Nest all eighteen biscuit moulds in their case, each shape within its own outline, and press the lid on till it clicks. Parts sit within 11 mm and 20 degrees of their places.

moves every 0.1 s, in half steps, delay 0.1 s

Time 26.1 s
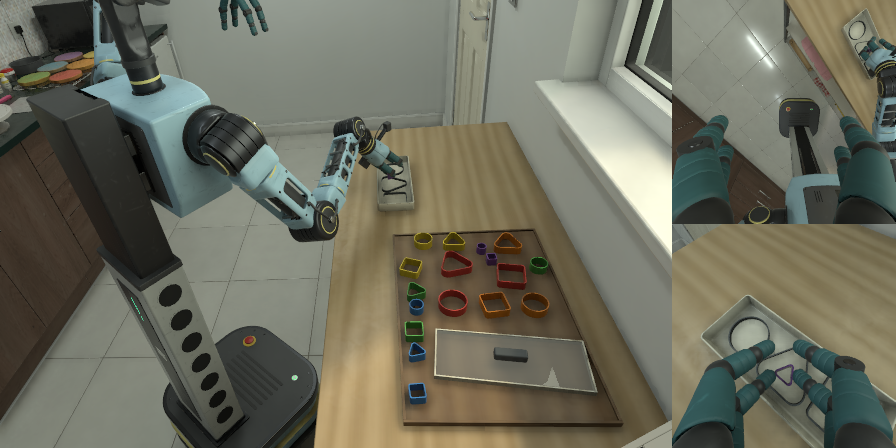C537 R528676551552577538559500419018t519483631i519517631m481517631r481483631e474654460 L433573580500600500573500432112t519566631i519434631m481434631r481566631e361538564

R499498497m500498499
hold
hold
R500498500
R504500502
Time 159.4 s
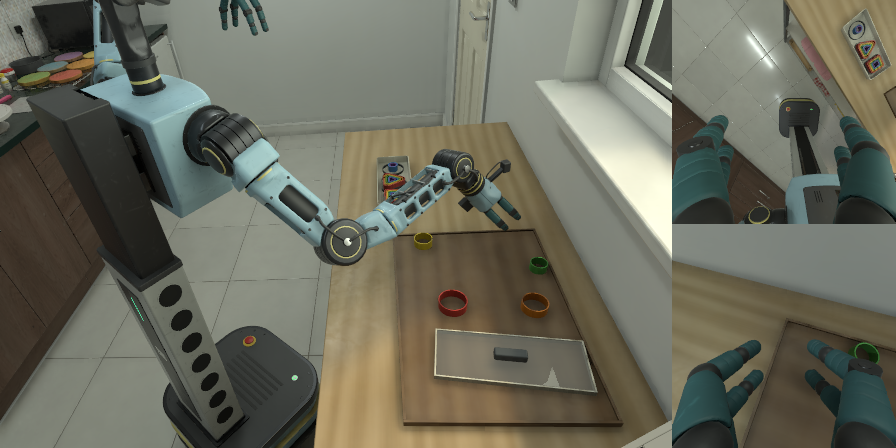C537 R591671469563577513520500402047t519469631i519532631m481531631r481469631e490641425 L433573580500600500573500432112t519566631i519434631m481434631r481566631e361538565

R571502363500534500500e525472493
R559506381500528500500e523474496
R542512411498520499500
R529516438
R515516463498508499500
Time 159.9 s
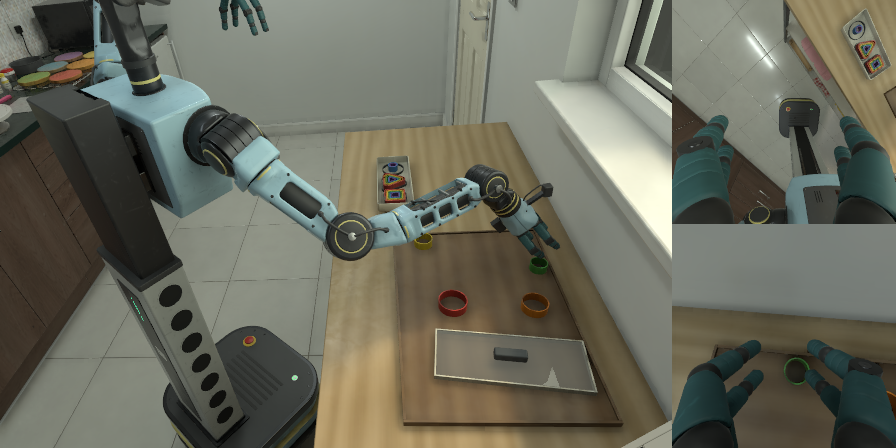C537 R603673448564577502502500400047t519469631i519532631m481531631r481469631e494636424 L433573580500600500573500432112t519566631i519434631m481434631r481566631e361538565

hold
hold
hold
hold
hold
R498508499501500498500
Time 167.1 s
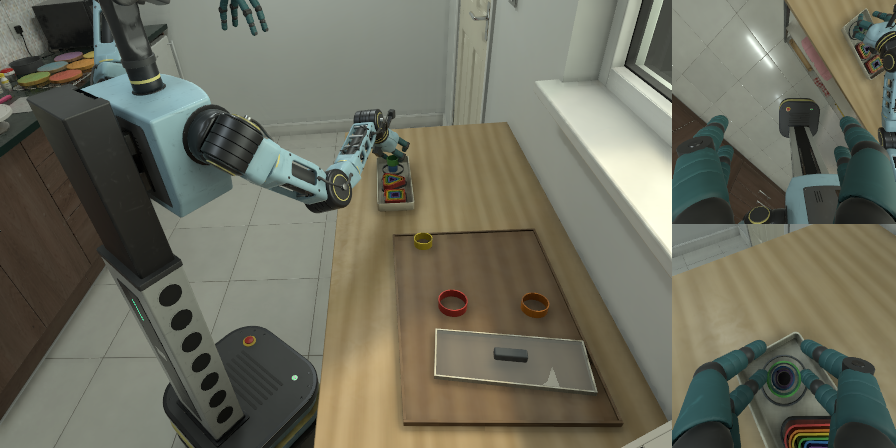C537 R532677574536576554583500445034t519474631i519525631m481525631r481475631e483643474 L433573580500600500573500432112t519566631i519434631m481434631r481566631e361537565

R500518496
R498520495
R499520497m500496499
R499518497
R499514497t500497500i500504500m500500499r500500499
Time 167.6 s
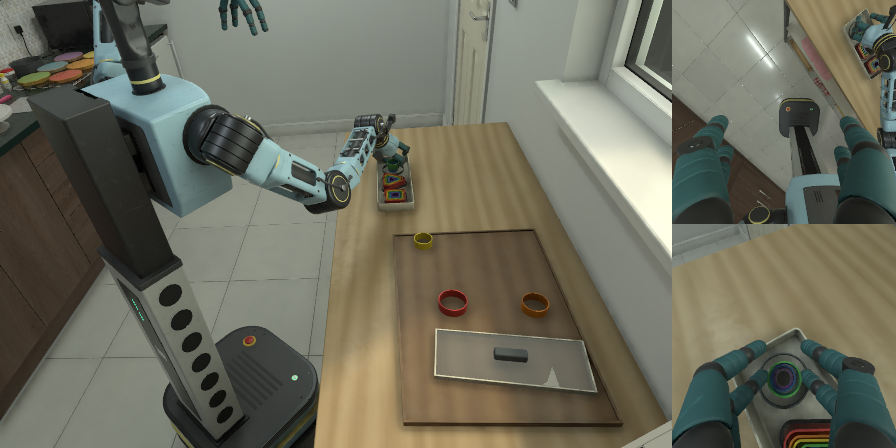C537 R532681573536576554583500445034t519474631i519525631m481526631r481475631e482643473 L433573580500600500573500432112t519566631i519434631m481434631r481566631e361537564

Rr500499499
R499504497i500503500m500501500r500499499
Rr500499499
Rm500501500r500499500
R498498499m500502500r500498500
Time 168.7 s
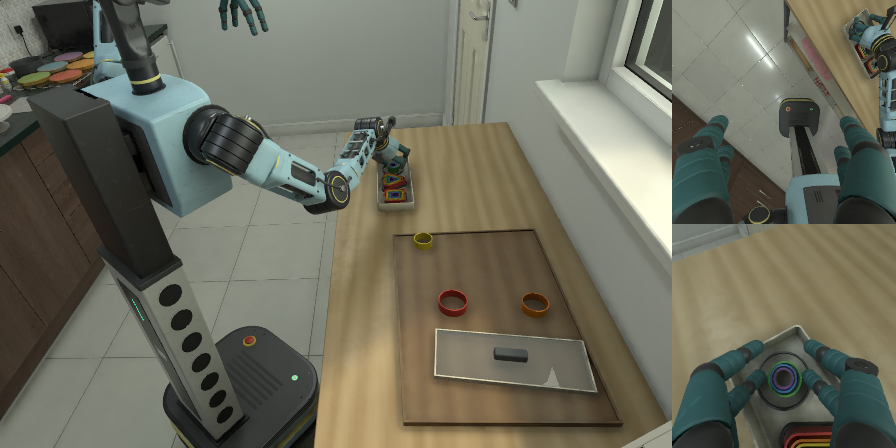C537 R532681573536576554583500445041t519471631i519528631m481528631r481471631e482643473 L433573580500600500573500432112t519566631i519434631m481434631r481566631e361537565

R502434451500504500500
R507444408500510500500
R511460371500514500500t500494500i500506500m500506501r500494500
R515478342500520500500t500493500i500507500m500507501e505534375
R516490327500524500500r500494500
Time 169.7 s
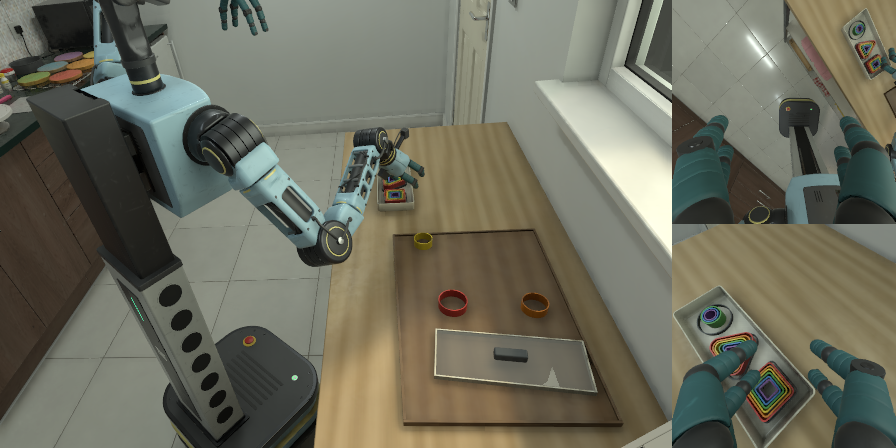C537 R538671522547576544568501426054t519465631i519535631m481535631r481465631e480651431 L433573580500600500573500432112t519566631i519434631m481434631r481566631e361538565

R514500322498528499500
R513500328498526499500
R514500337497522501500
R511504356497518501500
R511506377498516499500
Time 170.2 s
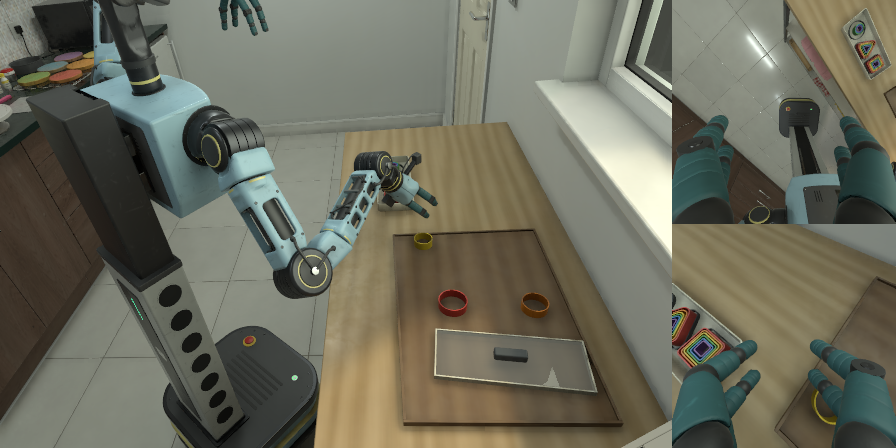C537 R540671492553576537556501417054t519465631i519535631m481535631r481465631e471648411 L433573580500600500573500432112t519566631i519434631m481434631r481566631e361538565

R507514408
R504518437498508499500
R502516462
R501512481
R499504491498502499500
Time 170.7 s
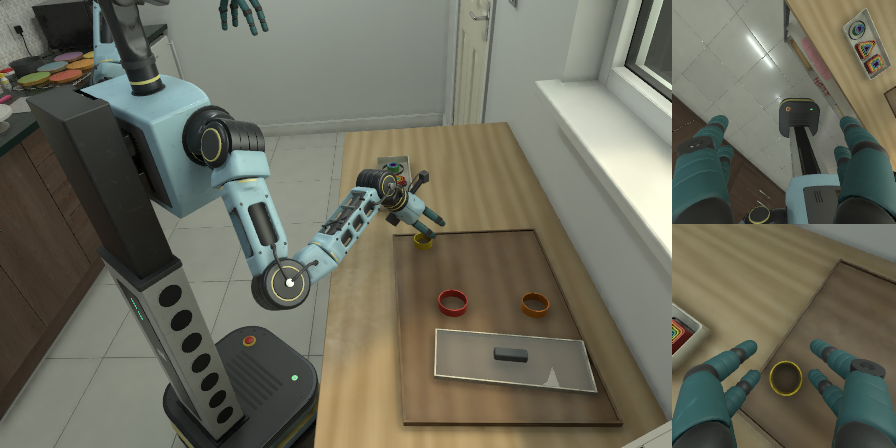C537 R542674477555577533551501414054t519465631i519535631m481535631r481465631e462645402 L433573580500600500573500432112t519566631i519434631m481434631r481566631e361538565

hold
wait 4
R497500501
hold
hold
R497498501
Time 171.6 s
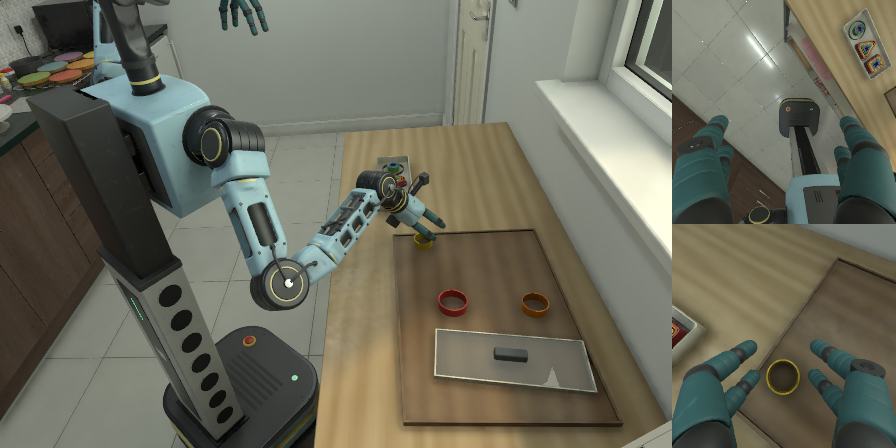C537 R542674476555577533551500414054t519465631i519535631m481535631r481465631e461645402 L433573580500600500573500432112t519566631i519434631m481434631r481566631e361538565

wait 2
R497508501
R499518502e500498500
R499528502e497500501
R497534501i500499500m500499500r500501500e496502500
R497532501t500509499i500487498m500487498r500513498
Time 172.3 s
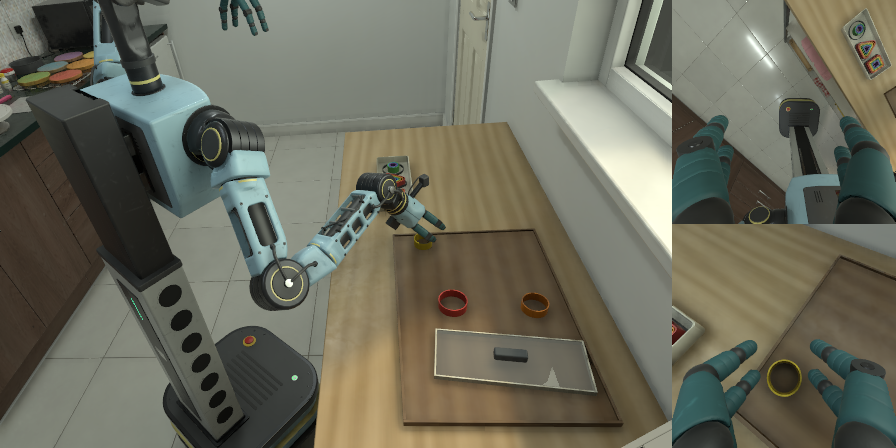C537 R542676477556577532551500414054t519465631i519535631m481535631r481465631e461645402 L433573580500600500573500432112t519566631i519434631m481434631r481566631e361538565

R498524499t500504500i500497500m500497500r500503500
R498514499t500513498i500482496m500482496r500518496
Rt500498501i500503501m500503501r500497501
Ri500505501r500496501
R498504499t500497501i500506502m500501501r500499501
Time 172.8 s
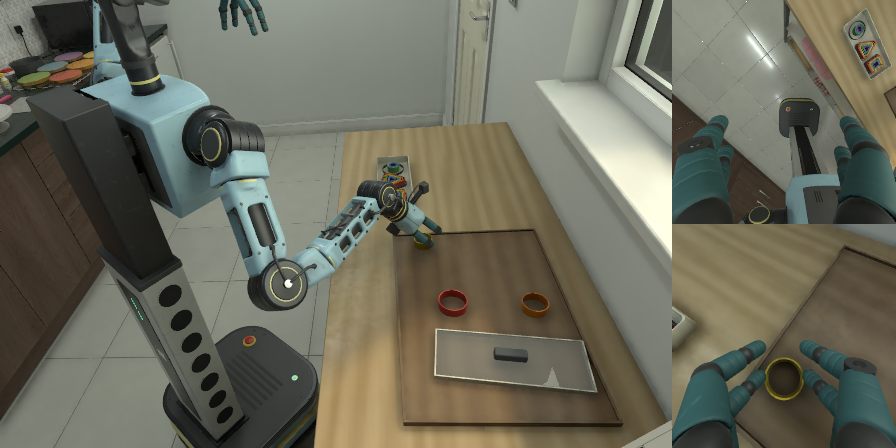C537 R542681477556576533551500414033t519474630i519523630m481529631r481471631e460646402 L433573580500600500573500432112t519566631i519434631m481434631r481566631e361538565

Ri500502500
R498500499m500498500r500502500
hold
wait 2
R498496499m500498499r500502499
R498480499
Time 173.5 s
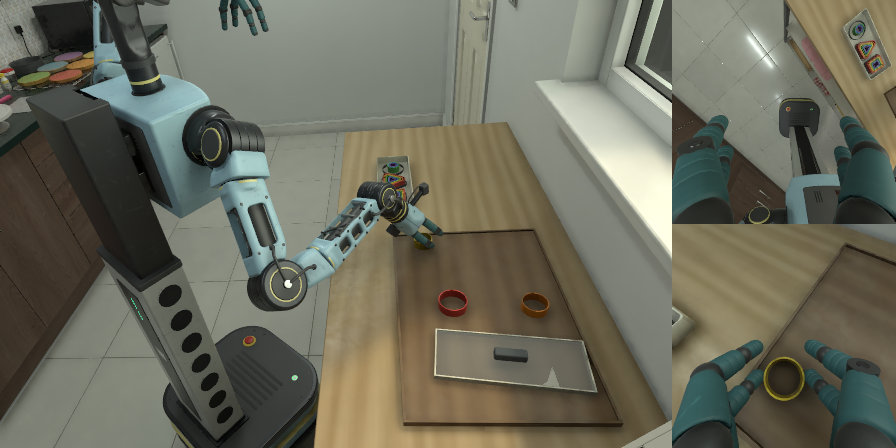C537 R542682477555577533551500414042t519471631i519529631m481530631r481470631e460646403 L433573580500600500573500432112t519566631i519434631m481434631r481566631e361538565

R497462503
R495442522500498500500r500502500
R494430547500496500500
R491438591500490500500m500498500e569504543
R487454628500484500500
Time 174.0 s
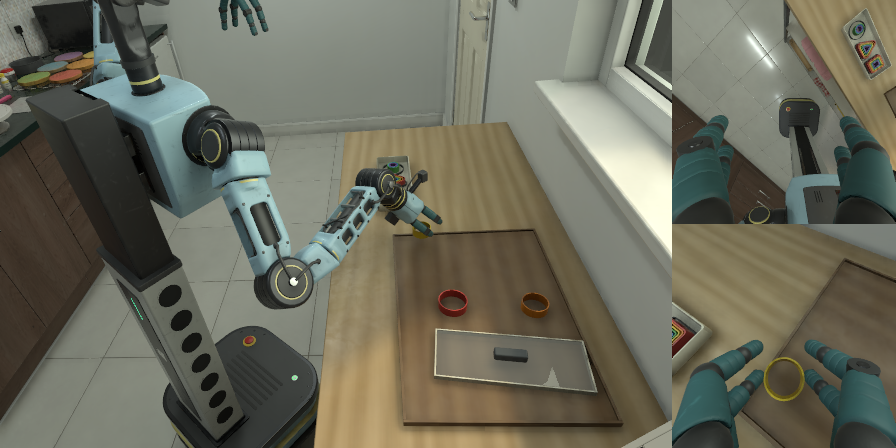C537 R542673481555577533552500414042t519471631i519529631m481530631r481470631e463646404 L433573580500600500573500432112t519566631i519434631m481434631r481566631e361538565

R484474657500480500500r500503500
R483486670500476500500
R480492677500474500500m500497500
R479494679503472499500
R478494681503470499500
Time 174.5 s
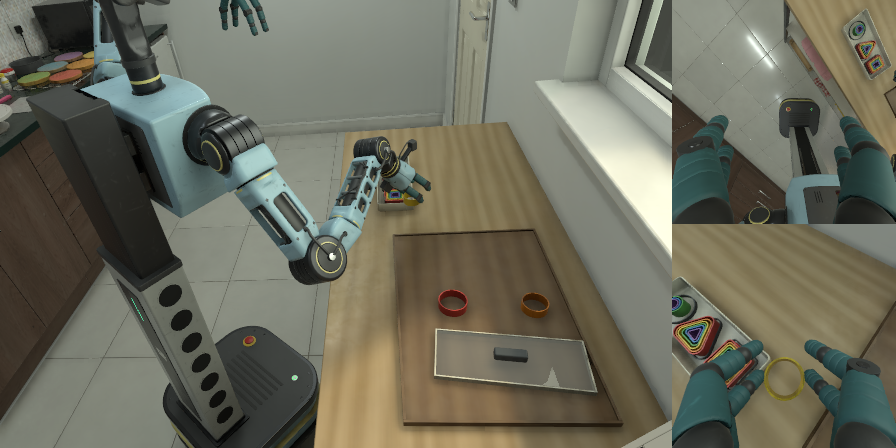C537 R539669512550577539562500422042t519471631i519529631m481530631r481471631e478649422 L433573580500600500573500432112t519566631i519434631m481434631r481566631e361538565

R478496681503468499500r500503499
R478496681503468499500
R476496680503470499500m500497499
R477498674503474499500e517470639
R479502664503476499500
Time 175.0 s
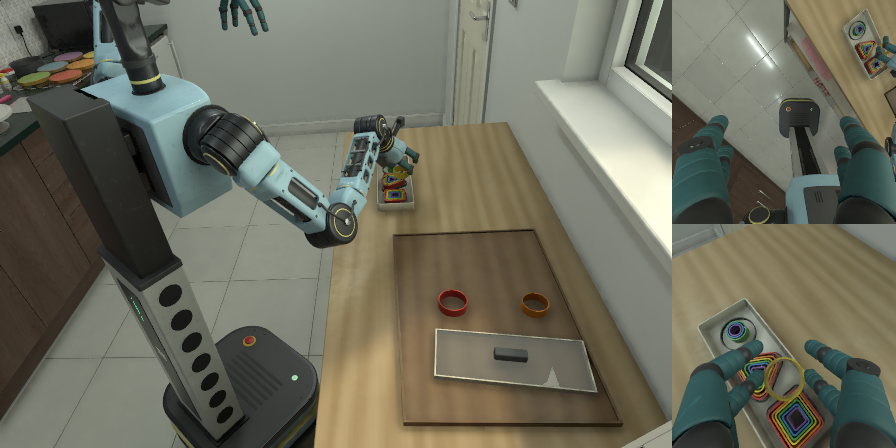C537 R535669547541577549576500435042t519471631i519529631m481530631r481471631e484649449 L433573580500600500573500432112t519566631i519434631m481434631r481566631e361537565

R481510643503480499500
R484520619503484499500
R487530581m500496500
R491534548
R494528521
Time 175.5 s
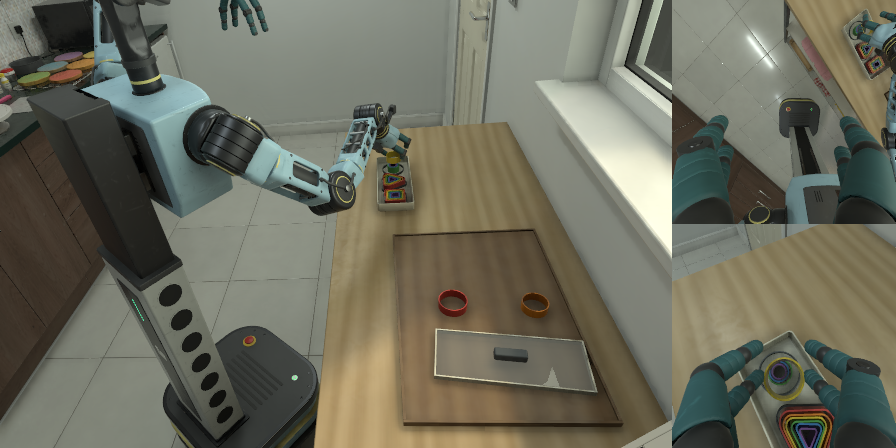C537 R532673572536577553583500444042t519471631i519529631m481529631r481471631e484642472 L433573581500600500573500432112t519566631i519434631m481434631r481566631e361538564

R497518507
Rr500504500
hold
R498502499
R498500499m500496499
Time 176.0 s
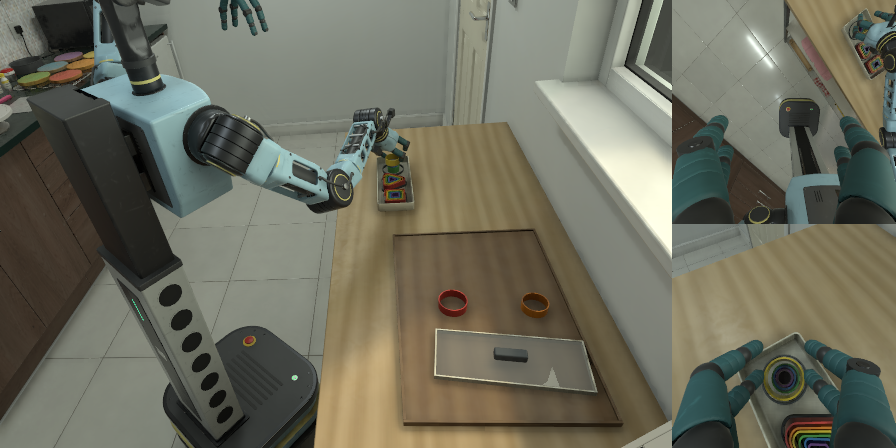C537 R532676574536576554583500445042t519471631i519529631m481529631r481471631e484642473 L433573580500600500573500432112t519566631i519434631m481434631r481566631e361538564

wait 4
R499498497
Rr500505499
hold
hold
R502500496
R502504494
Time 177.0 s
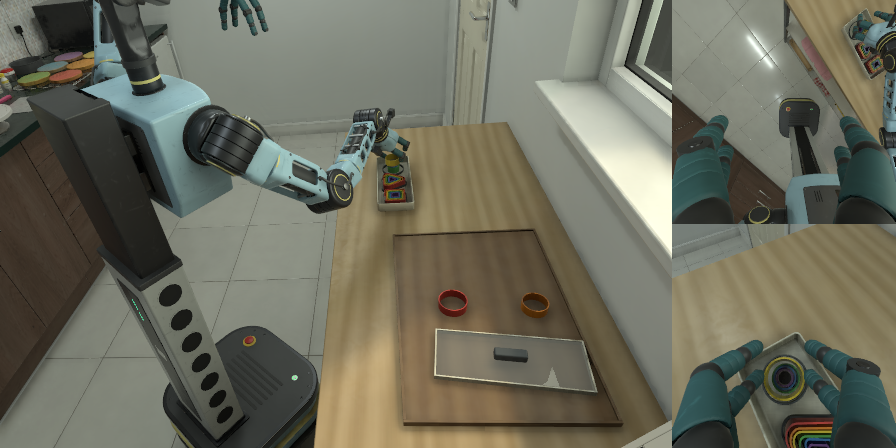C537 R532676573536576554583500445042t519471631i519529631m481529631r481471631e484643473 L433573580500600500573500432112t519566631i519434631m481434631r481566631e361538564

R502508494
R502512496
R499516497
R498520499
R498522499
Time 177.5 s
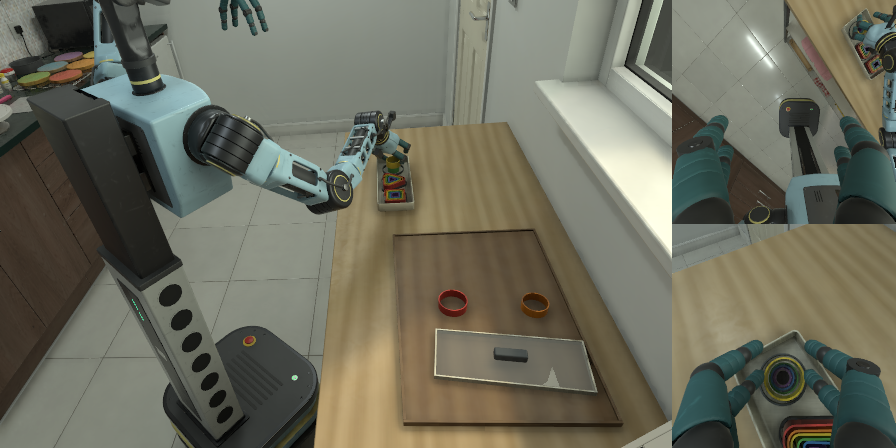C537 R532678573536576554583500445042t519471631i519529631m481529631r481471631e483643473 L433573580500600500573500432112t519566631i519434631m481434631r481566631e361538564

R499522497
R499518497r500505499
R499514497t500495500i500505500m500501499r500500499
Rm500502499r500499499
Rm500502499r500498499
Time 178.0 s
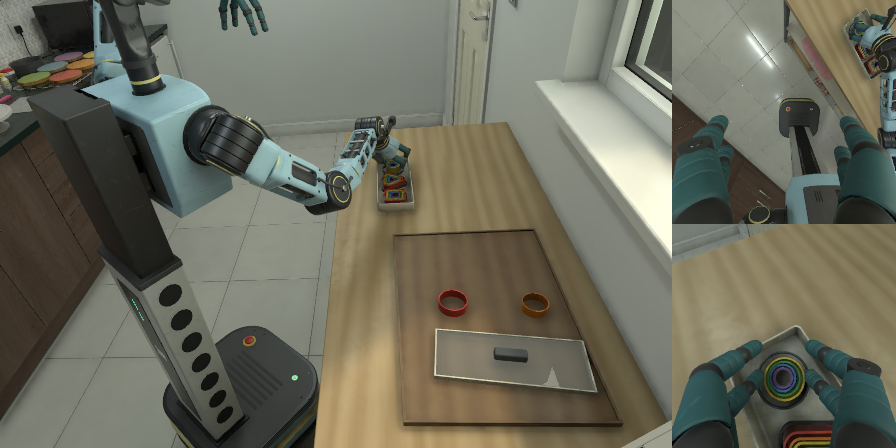C537 R532682573536576554583500445048t519468631i519532631m481531631r481470631e482643473 L433573580500600500573500432112t519566631i519434631m481434631r481566631e361538564

Rm500502500r500497499
R499500497m500502500r500497500
Rm500502501r500497501
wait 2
R499480497
R500462496
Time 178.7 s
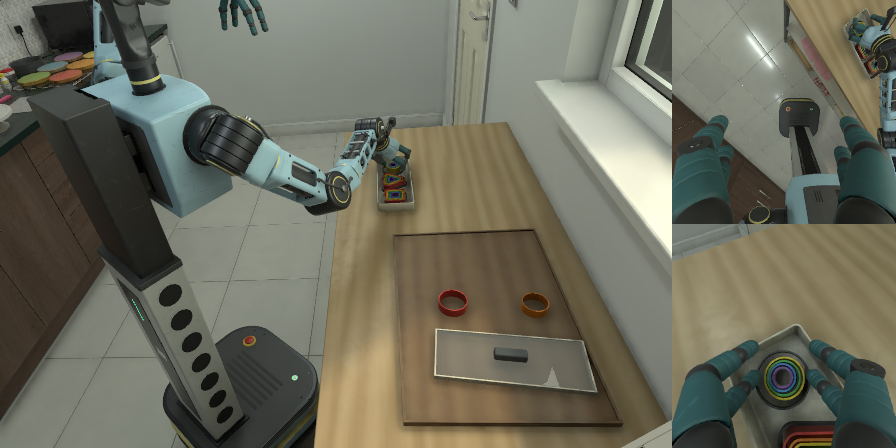C537 R532683573536576554583500445051t519466631i519534631m481534631r481466631e482644473 L433573580500600500573500432112t519566631i519434631m481434631r481566631e361538564

R506442479500502500500
R514434454500504500500
R531444413500510500500e524510436
R546460376500516500500t500495500i500506500m500506500r500495500e524516408
R555480349500522500500e519520389
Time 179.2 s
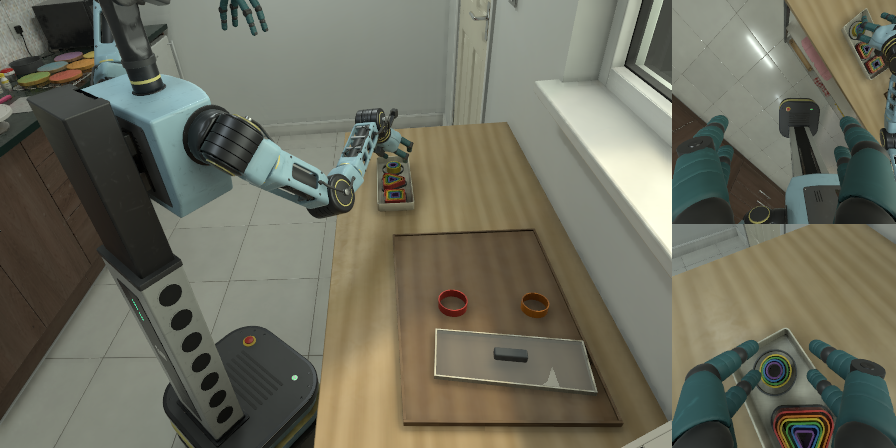C537 R535672565537576553582500442052t519466631i519534631m481534631r481466631e486645464 L433573581500600500573500432112t519566631i519434631m481434631r481566631e361538564

R559490338500526500500m500505500e513518382
R561496333500528500500t500498500i500502500
R561498333498530499500
R562498331498532499500
R562498331498534499500
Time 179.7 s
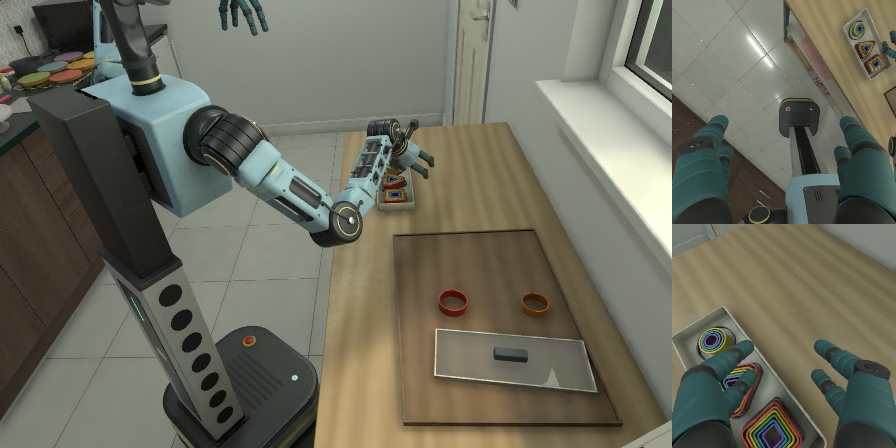C537 R547671534546576546570500429062t519461631i519539631m481539631r481461631e487648441 L433573580500600500573500432112t519566631i519434631m481434631r481566631e361538565

R562498331497536501500
R560498330497536501500e486484402
R560498330498536499500e484480407
R560500330498536499500e481480413
R562498331500536500500e477480424
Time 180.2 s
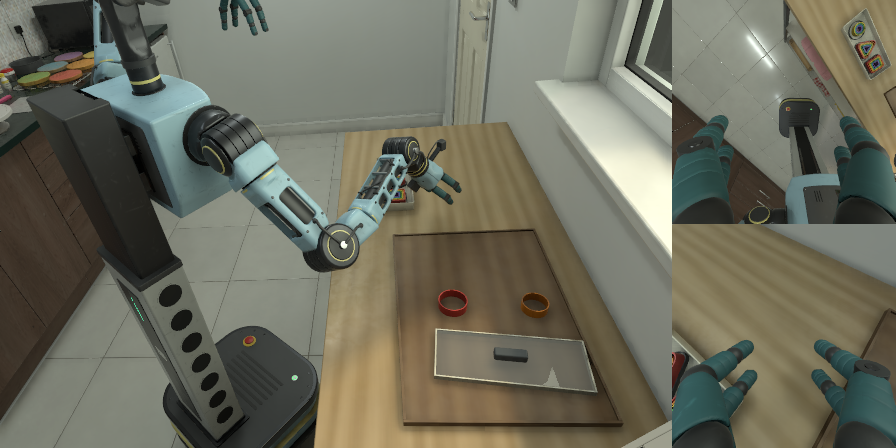C537 R560671501555577534552500415062t519461631i519539631m481539631r481461631e484645422 L433573580500600500573500432112t519566631i519434631m481434631r481566631e361538565

R562498331500538500500e477482435
R562498331498538499500e478482443
R560498330498536499500e479484451
R560498330498536499500e482484458
R561498328498534499500e486484464
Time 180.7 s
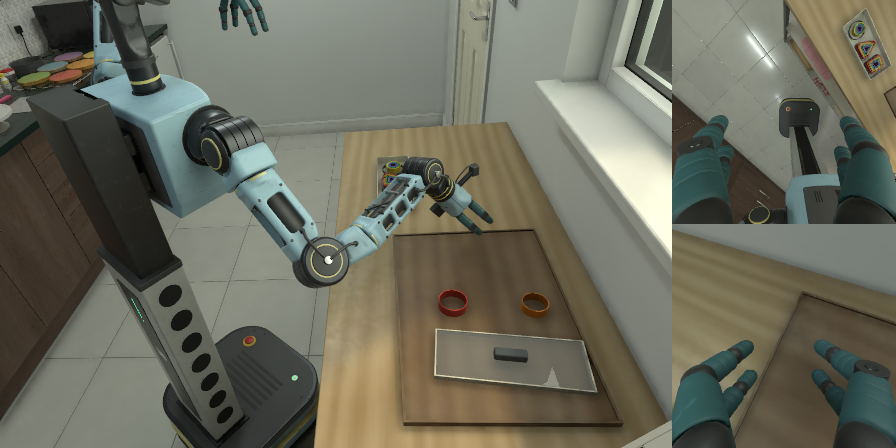C537 R572671469561577521531501405062t519461631i519539631m481539631r481461631e479642410 L433573580500600500573500432112t519566631i519434631m481434631r481566631e361538565

R558498329498534499500e492484471
R558498329498532499500e499482476
R556498335498530499500e504480480
R554500345498526499500e510478485
R547504364498522499500
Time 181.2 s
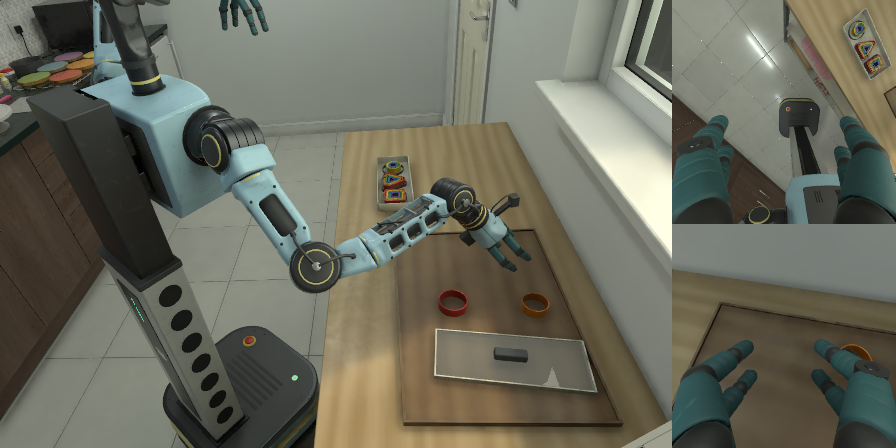C537 R583671440564577509513501401062t519461631i519539631m481539631r481461631e478639406 L433573580500600500573500432112t519566631i519434631m481434631r481566631e361538565

R538508384498518499500
R527512412
R518516438498508499500
R509514463
R503510482
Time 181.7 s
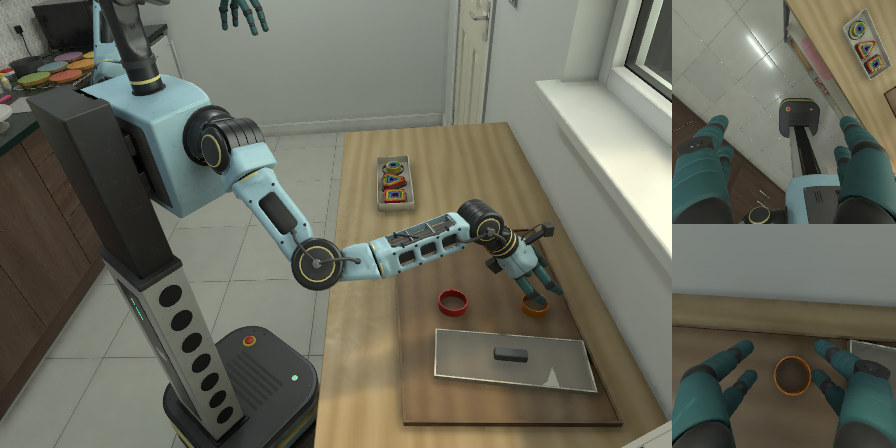C537 R591673418564577502502500400062t519461631i519539631m481539631r481461631e481636404 L433573580500600500573500432112t519566631i519434631m481434631r481566631e361538565

hold
hold
R498498499
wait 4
R497496501
hold
hold
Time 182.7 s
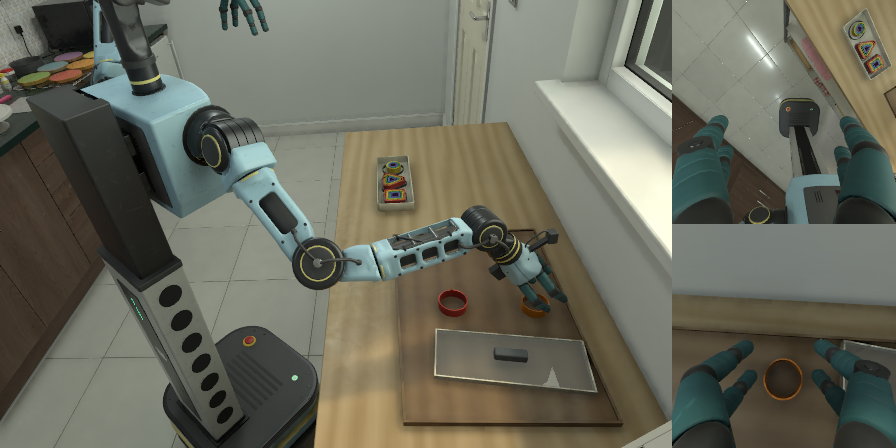C537 R592674416564577500501500400062t519461631i519539631m481539631r481461631e481636405 L433573580500600500573500432112t519566631i519434631m481434631r481566631e361538565

R495506502
R495518502501502498500
R495528502
R495534502t500504500i500496500m500496500r500503500
R495532502t500508499i500487499m500487499r500513499
R496526500t500503500i500497500m500497500r500503500
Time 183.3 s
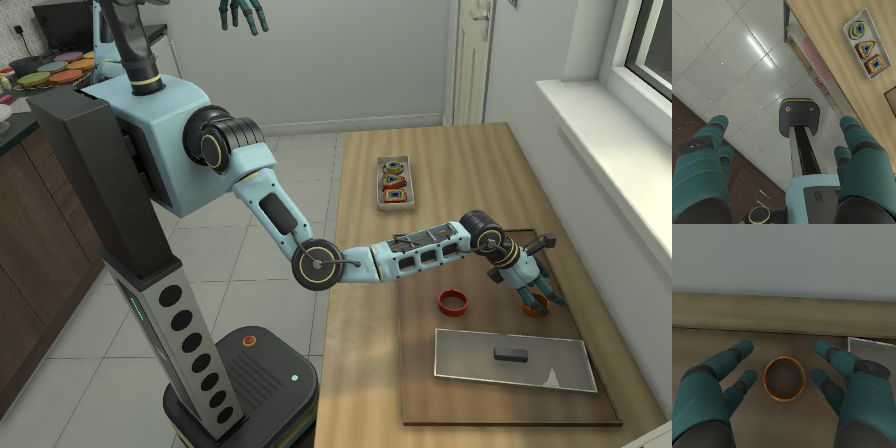C537 R592679417565576500500500400058t519463631i519537631m481538631r481463631e480638406 L433573580500600500573500432112t519566631i519434631m481434631r481566631e361538565

Rt500512498i500482497m500483497r500518497
Rt500498500i500504500m500503500r500497500
R498504499m500503500r500496500
Rt500496501i500506501m500501500r500499500
Ri500502501
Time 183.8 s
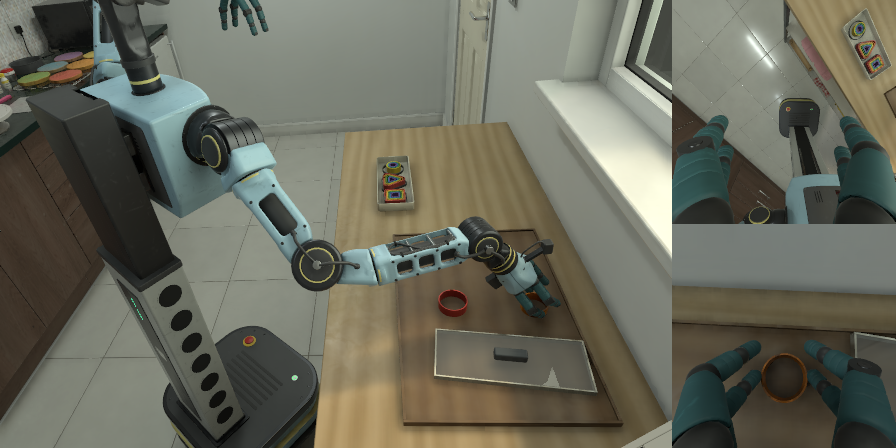C537 R591681417565576500500500400048t519467631i519531630m481534631r481466631e480639406 L433573580500600500573500432112t519566631i519434631m481434631r481566631e361538565

Rm500498500r500502500
hold
hold
hold
R498480499
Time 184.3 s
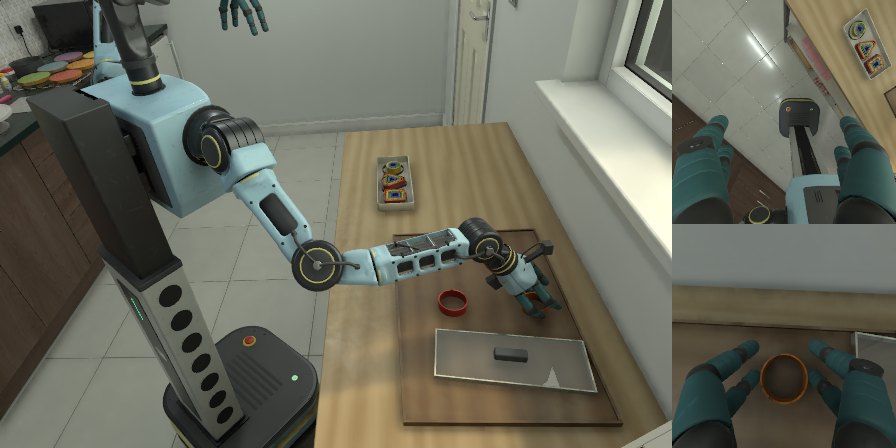C537 R592682417565576500500500400050t519467631i519533631m481534631r481466631e480639406 L433573580500600500573500432112t519566631i519434631m481434631r481566631e361538565

R497462503r500502500e503488488
R490440520500498500500m500498500
R479428546500494500500
R465436587500488500500r500502500
R452454623500482500500
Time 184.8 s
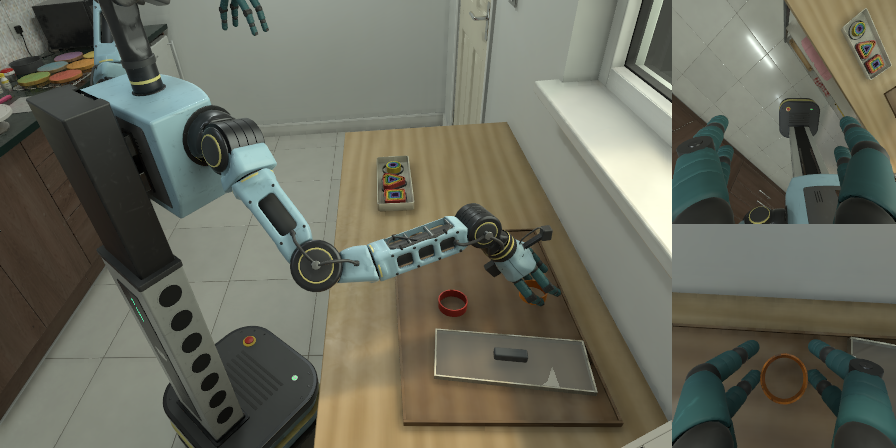C537 R589672422565576502503500400050t519467631i519533631m481534631r481466631e479637404 L433573580500600500573500432112t519566631i519434631m481434631r481566631e361538565

R444474650500478500500e492514510
R438486663500474500500m500498500r500503500e497514514
R434494668502472501500e503514519
R433498669502468501500m500497500e507516525
R433498671502466501500e515514532
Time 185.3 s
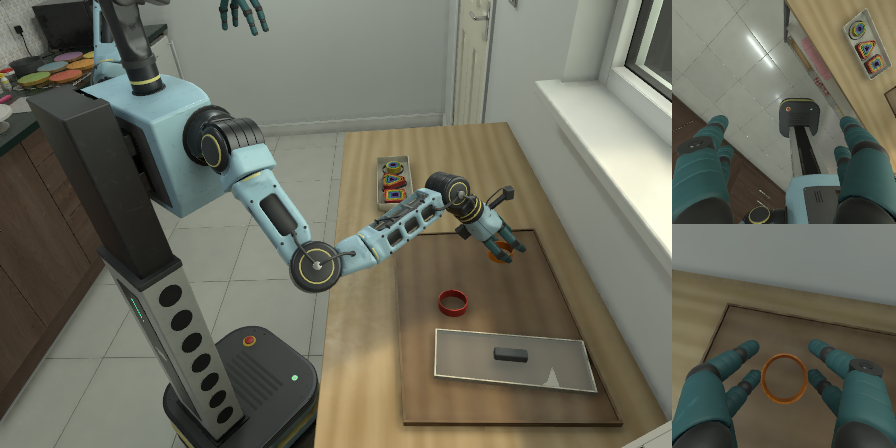C537 R579669449564576510516499401050t519467631i519533631m481534631r481467631e478640406 L433573580500600500573500432112t519566631i519434631m481434631r481566631e361538565

R433498671502464501500e521514539
R433498671502464501500e524512547
R433498669502464501500m500497500e528514554
R433498669502462501500r500503500e529514561
R433496671502462501500e529516572
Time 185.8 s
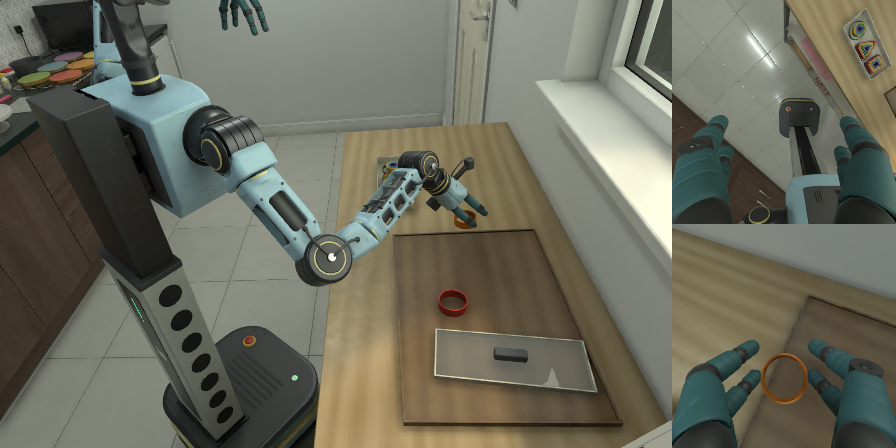C537 R567669482560576524538499408050t519467631i519533631m481533631r481467631e482643414 L433573580500600500573500432112t519566631i519434631m481434631r481566631e361538565

R433496671502462501500m500496500e528516580
R433496671502462501500e526514590
R433496671502462501500e523512598
R433496671502462501500
R433496671502462501500
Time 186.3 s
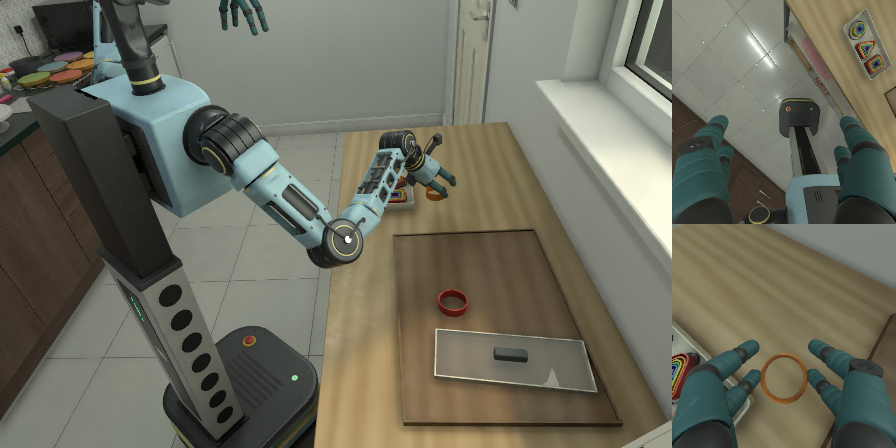C537 R554669515552577538559500419050t519467631i519533631m481533631r481467631e487646429 L433573580500600500573500432112t519566631i519434631m481434631r481566631e361538565

R433496671501464498500
R433496671501466498500
R431496671501468498500r500504500
R433498665503470499500
R437502656503474499500m500496499e494474616
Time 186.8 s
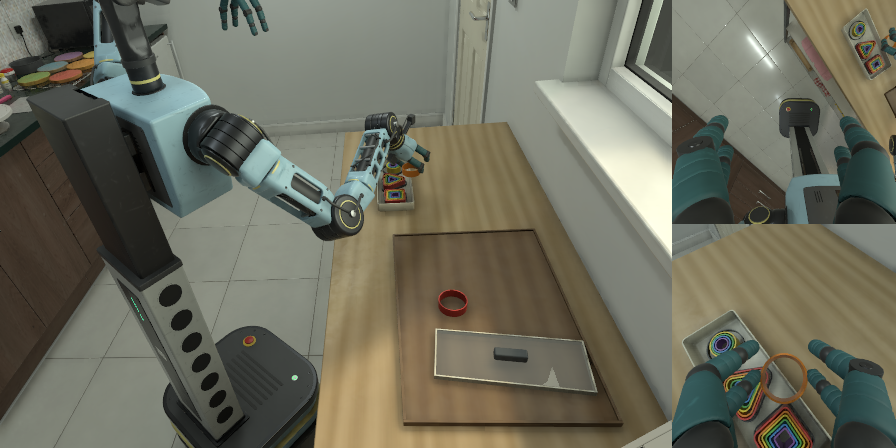C537 R542669548542577548575500434050t519467631i519533631m481533631r481467631e488646452 L433573580500600500573500432112t519566631i519434631m481434631r481566631e361538564

R445510635503478499500
R454520613501484498500r500504499
R467530577500488500500
R479534547m500497499
R489526521
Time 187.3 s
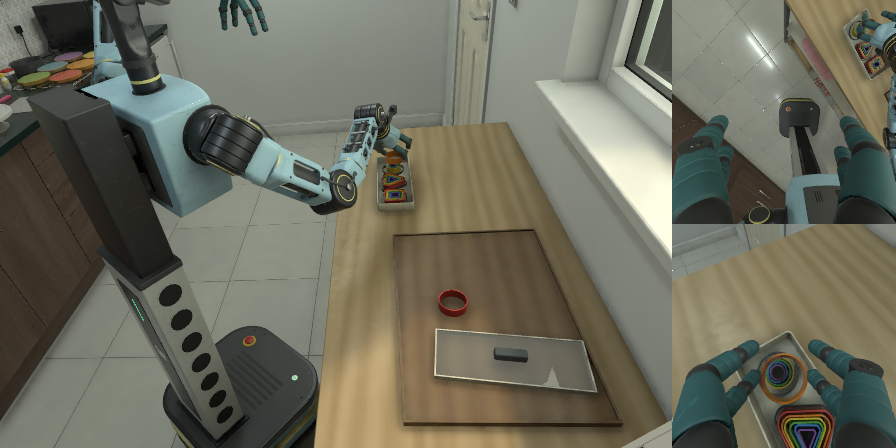C537 R532673571536577553583500444050t519467631i519533631m481533631r481467631e486642471 L433573581500600500573500432112t519566631i519434631m481434631r481566631e361538564

R494518509
R497508501
Rm500496500
hold
hold
hold
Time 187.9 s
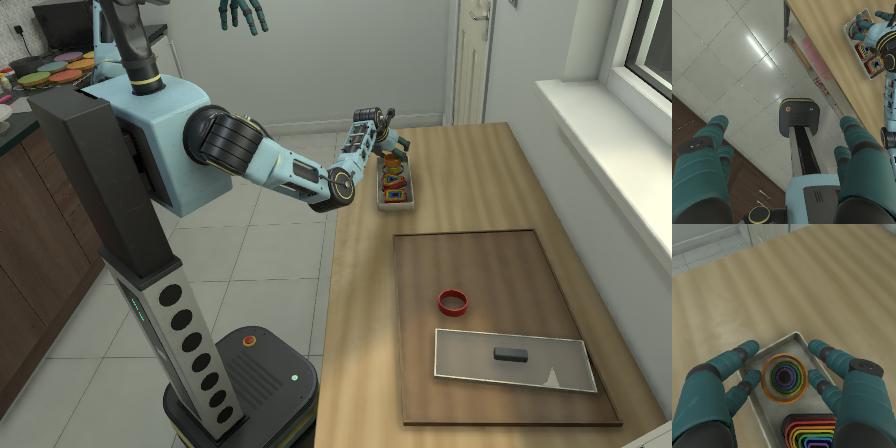C537 R532676573535577553583500445050t519467631i519533631m481533631r481467631e484642473 L433573580500600500573500432112t519566631i519434631m481434631r481566631e361538564

hold
R500500496
Rr500504499
hold
R499498497m500495500
hold
Rr500504500
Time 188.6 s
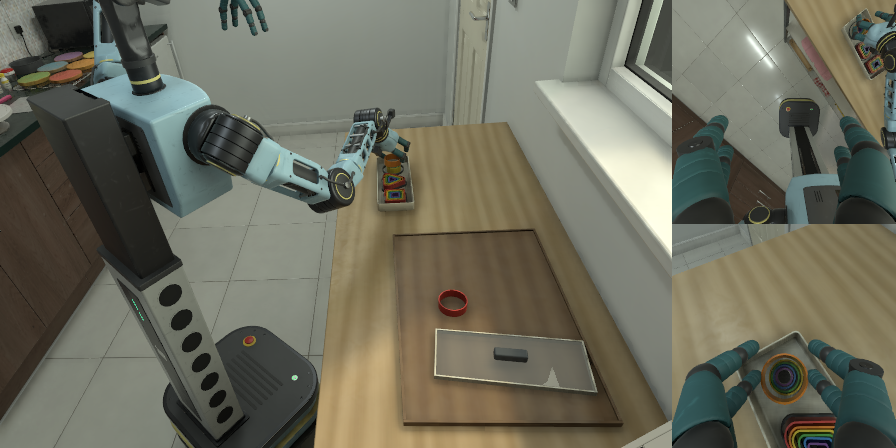C537 R532676573535577553583500445050t519467631i519533631m481533631r481467631e484642473 L433573580500600500573500432112t519566631i519434631m481434631r481566631e361538564

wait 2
R501500498
R503502499
R503506499
R501512498
R499516497
R496520498
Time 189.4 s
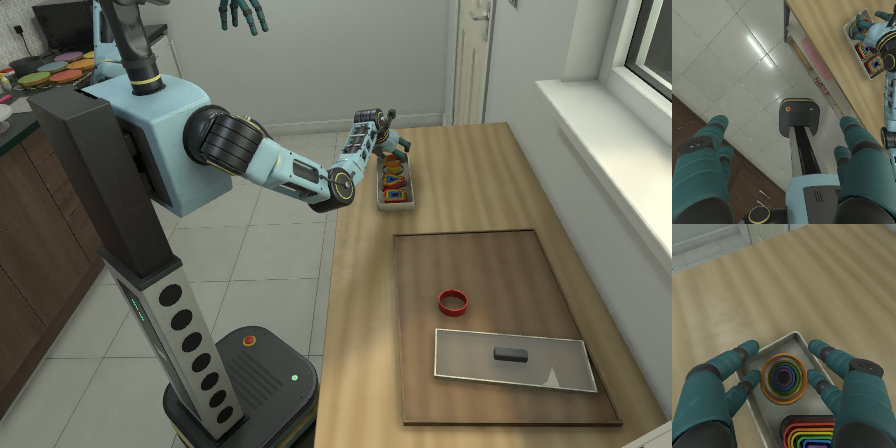C537 R532677573535577553583500445050t519467631i519533631m481533631r481467631e484642473 L433573580500600500573500432112t519566631i519434631m481434631r481566631e361538564

R496522498m500496499
R496522498r500505500
R496518498
R498514499t500495500i500505500m500501499r500499500
R498508499m500502500
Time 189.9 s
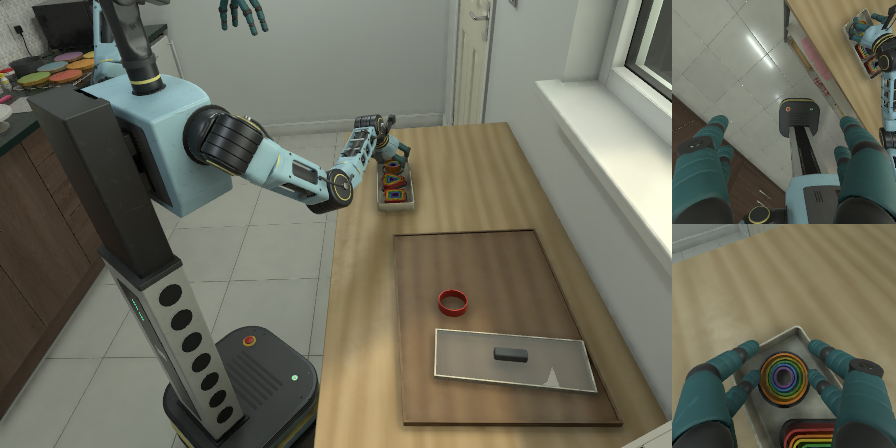C537 R532682573535577553583500445050t519467631i519533631m481533631r481467631e483643473 L433573580500600500573500432112t519566631i519434631m481434631r481566631e361538564

Rm500502500r500498500
Rt500499500m500502500r500498500
Rm500503500r500497500
hold
Rr500498500
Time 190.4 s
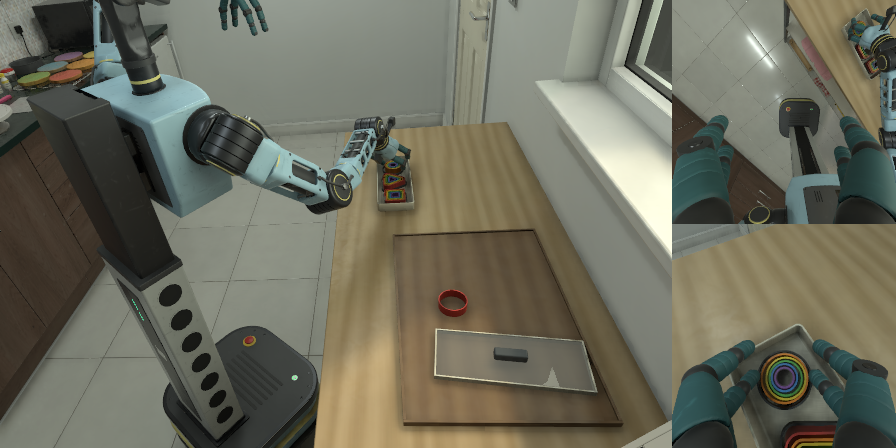C537 R532683573535577553583500445059t519462631i519538631m481537631r481463631e483643473 L433573580500600500573500432112t519566631i519434631m481434631r481566631e361538564

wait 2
R499482497
R500462496
R501442477502502501500
R504434452502506501500
R509444409500512500500e517520425
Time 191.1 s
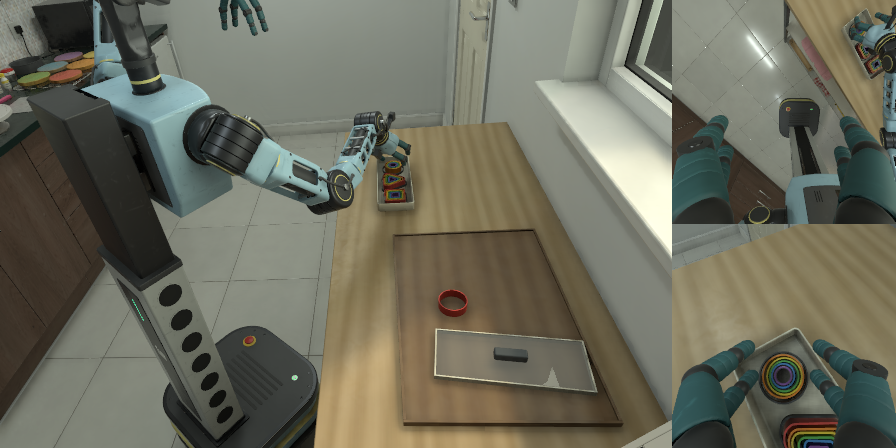C537 R532677572535577553583500444059t519462631i519538631m481537631r481463631e484643472 L433573581500600500573500432112t519566631i519434631m481434631r481566631e361538564

R513462372500518500500t500495500i500505500m500506500r500494500e514528396
R518480343498524499500e507530376
R520490329498528499500e498528366
R519496324498532499500t500498500e490520364
R518498322498534499500
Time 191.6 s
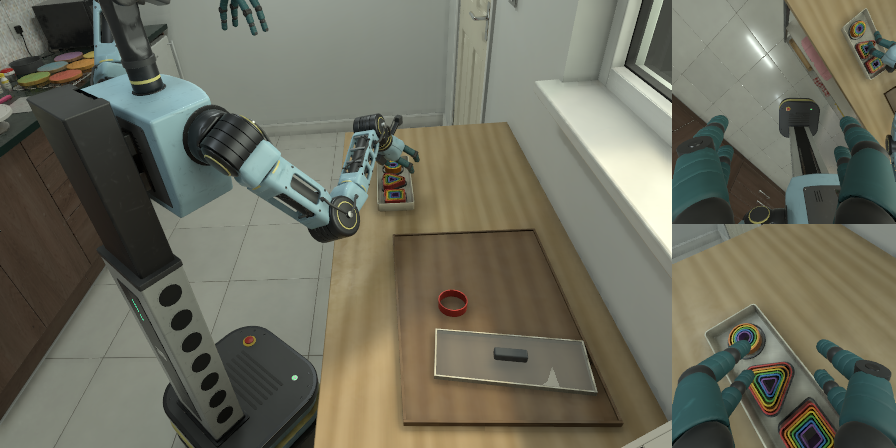C537 R536671543544576548574500432068t519458631i519542631m481543631r481458631e486649447 L433573580500600500573500432112t519566631i519434631m481434631r481566631e361538565

R518500322497536501500i500501500
R518500322497538501500
R518500322498538499500
R518500322498540499500
R518498322498540499500e450476383
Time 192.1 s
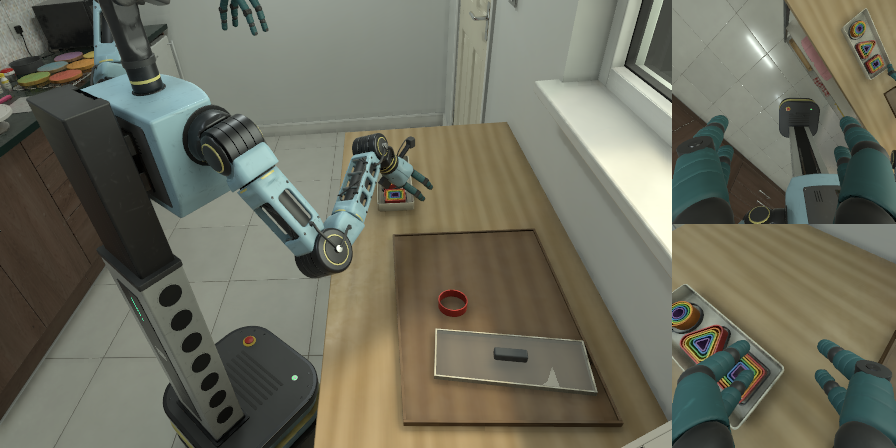C537 R540671508553577536555501417070t519457631i519543631m481543631r481457631e479649421 L433573580500600500573500432112t519566631i519434631m481434631r481566631e361538565

R520498323498540499500e442472392
R520498323498540499500e434472402
R518500322498540499500e424476415
R519500320496540498500e419480428
R519498320496540498500e416482440
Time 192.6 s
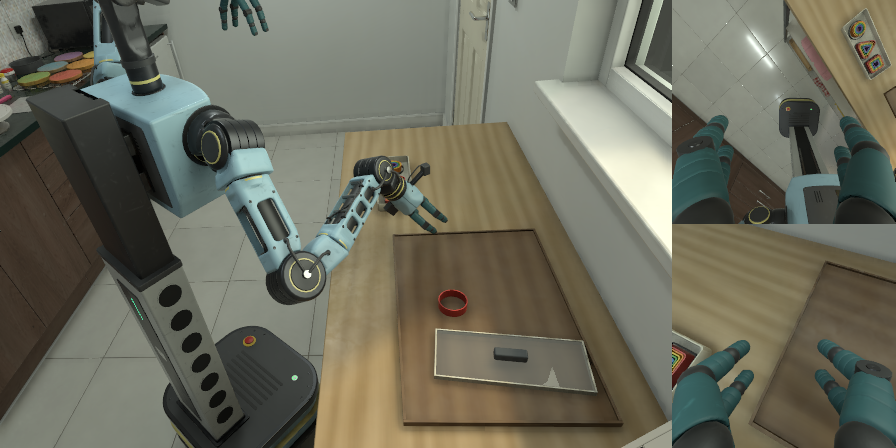C537 R544671474561577522532502405070t519457631i519543631m481543631r481457631e466644402 L433573580500600500573500432112t519566631i519434631m481434631r481566631e361538565

R517498319496538498500e416480451
R517498319496536498500e419480461
R517500326498532499500e427480468
R516502334498528499500e437482474
R514504354498524499500e450484480
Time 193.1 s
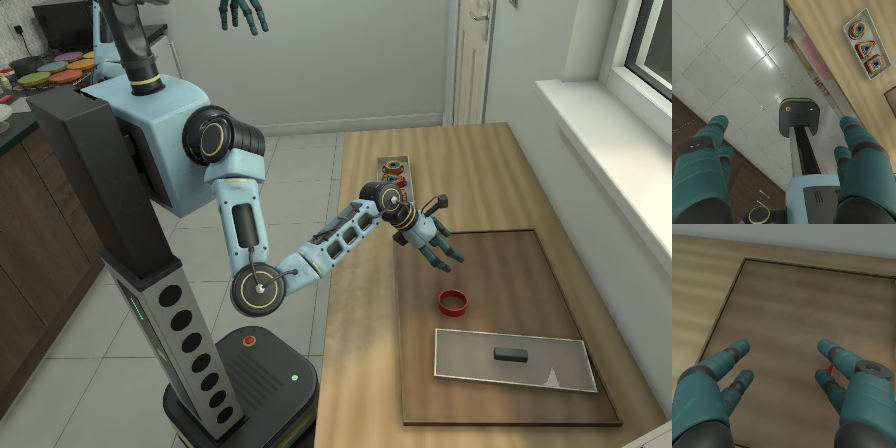C537 R548671444564577509512501401070t519457631i519543631m481543631r481457631e453641395 L433573580500600500573500432112t519566631i519434631m481434631r481566631e361538565

R512508375498520499500
R508514406498514499500
R503518434498510499500
R500514463498506499500
R499510482
